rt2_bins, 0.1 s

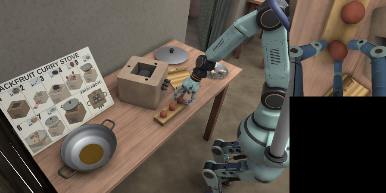R 383 82 53, 30 25 -92, 91 -36 20, 47, tips 0 -32 147, 27 16 147, -27 16 147. Base. Camera 117 963 899, 37 -64 -68, -87 -50 0

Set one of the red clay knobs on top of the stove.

0 128 128 128 128 128 128 170 128 128 128 128 128 128 128 128 128 128 128 128
